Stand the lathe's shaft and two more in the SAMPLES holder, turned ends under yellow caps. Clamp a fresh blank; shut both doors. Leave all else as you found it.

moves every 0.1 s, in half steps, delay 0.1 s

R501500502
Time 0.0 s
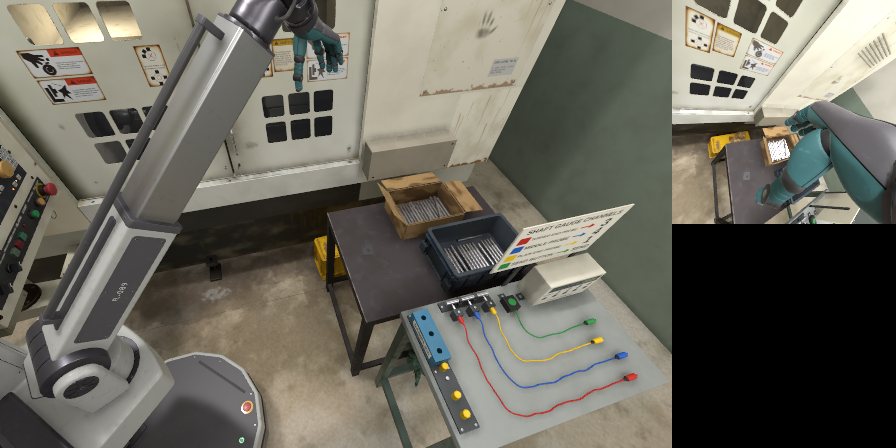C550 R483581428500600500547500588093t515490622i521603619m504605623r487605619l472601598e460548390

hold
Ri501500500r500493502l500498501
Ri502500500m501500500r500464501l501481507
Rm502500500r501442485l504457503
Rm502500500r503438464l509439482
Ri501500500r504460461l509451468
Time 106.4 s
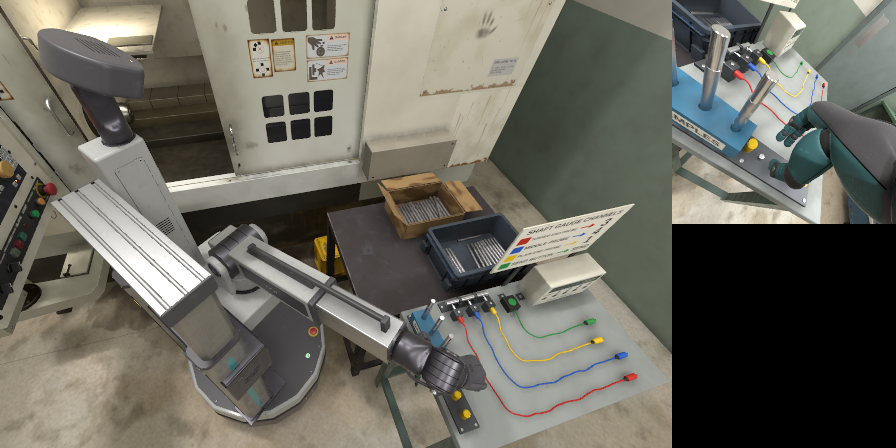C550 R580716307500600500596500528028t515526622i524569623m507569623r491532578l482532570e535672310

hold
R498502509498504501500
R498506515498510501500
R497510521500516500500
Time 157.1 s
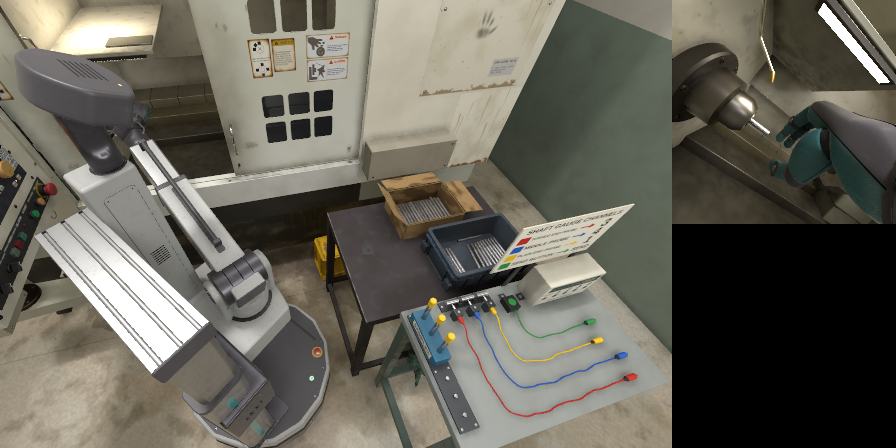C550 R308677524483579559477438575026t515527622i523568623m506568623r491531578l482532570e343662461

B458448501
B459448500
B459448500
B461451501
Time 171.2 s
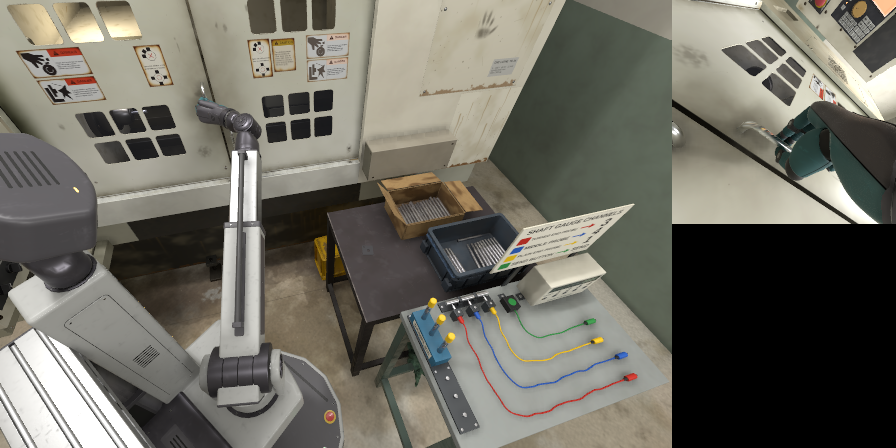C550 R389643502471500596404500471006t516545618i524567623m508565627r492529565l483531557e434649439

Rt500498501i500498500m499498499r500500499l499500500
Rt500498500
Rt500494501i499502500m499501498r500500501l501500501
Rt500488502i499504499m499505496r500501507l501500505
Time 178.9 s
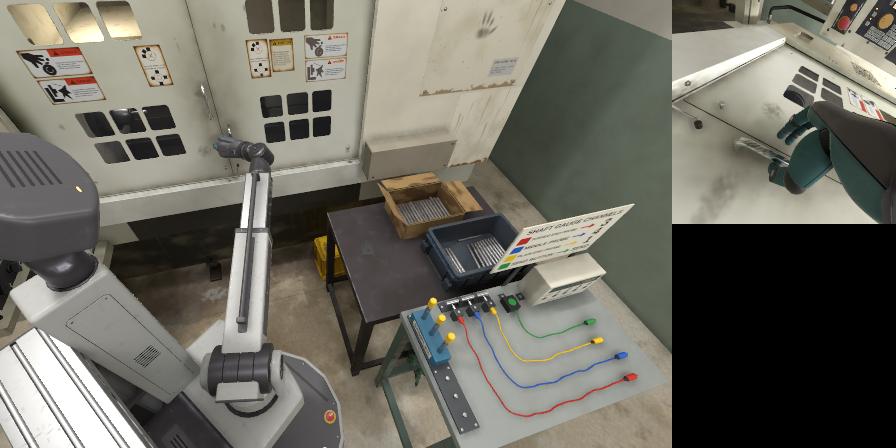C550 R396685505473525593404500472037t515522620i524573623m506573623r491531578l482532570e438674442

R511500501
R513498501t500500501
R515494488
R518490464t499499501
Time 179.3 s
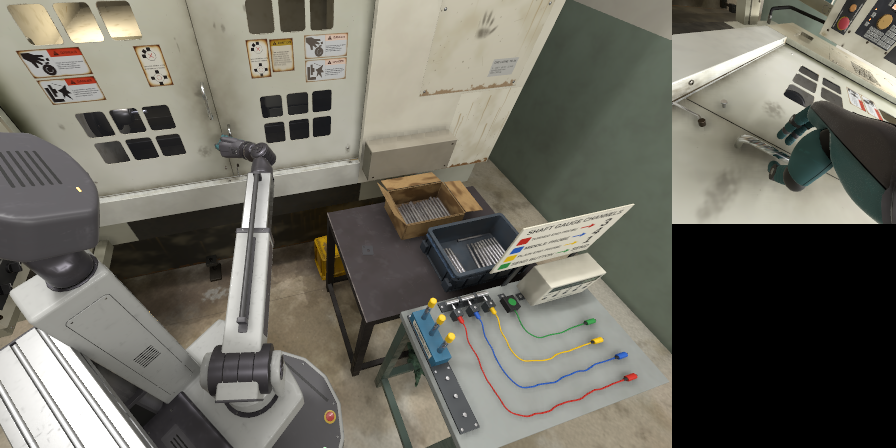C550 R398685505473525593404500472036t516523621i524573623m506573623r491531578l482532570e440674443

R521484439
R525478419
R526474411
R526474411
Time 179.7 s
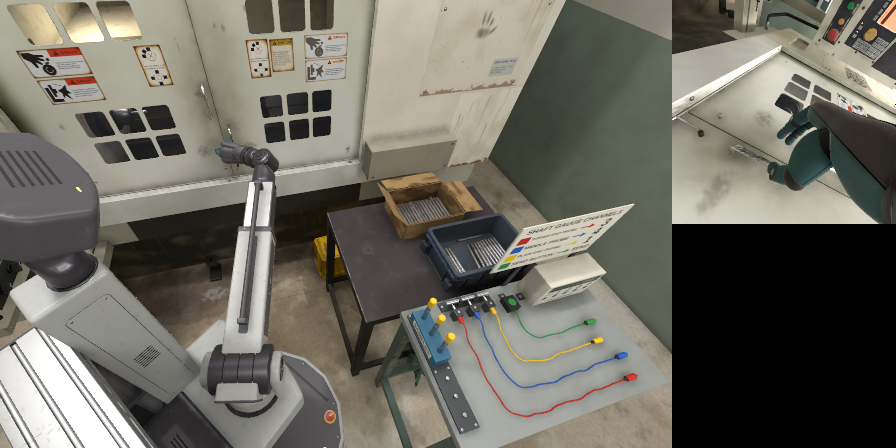C550 R402681490473525593404500472036t515522622i524573623m506573623r491531578l482532570e443672430

R523480428
R516486450
R509492473
R506496490
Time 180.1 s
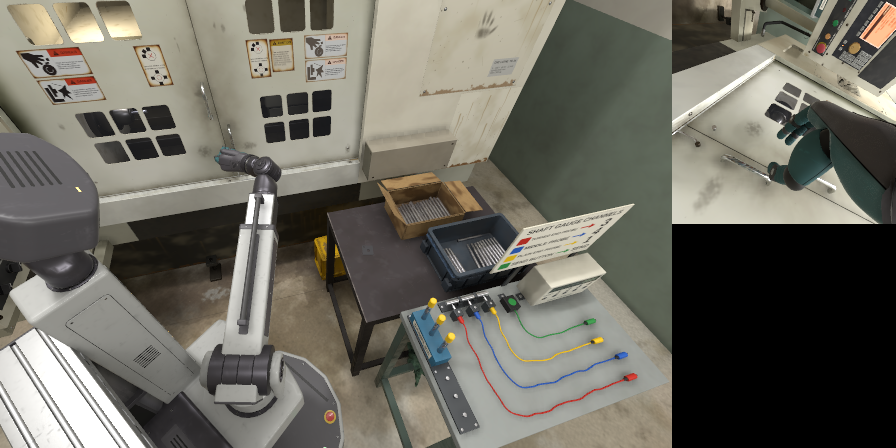C550 R406677476473525593404500472036t515522622i524573623m506573623r491531578l482532570e447669415

hold
hold
hold
hold
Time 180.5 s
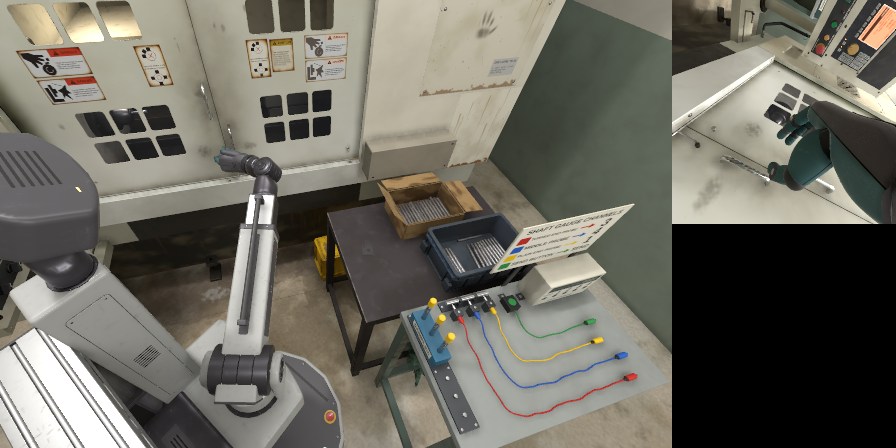C550 R406677475473525593404500472036t515522622i524573623m506573623r491531578l482532570e447668414

hold
hold
hold
hold
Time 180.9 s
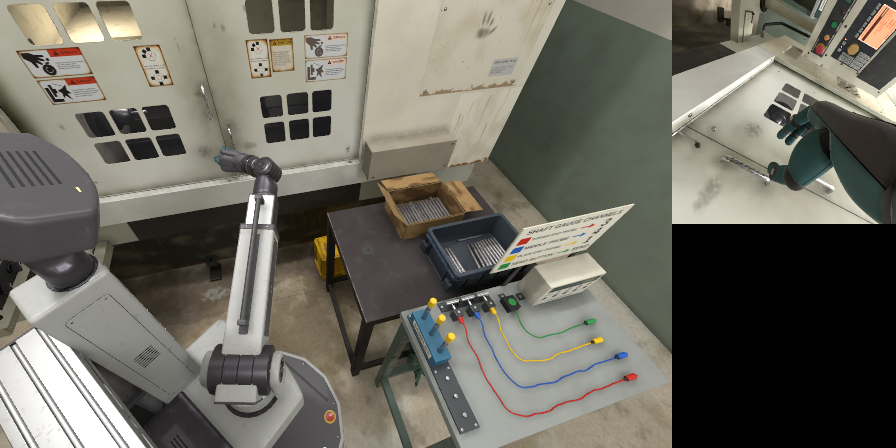C550 R406677475473525593404500472036t515522622i524573623m506573623r491531578l482532570e447668414

done
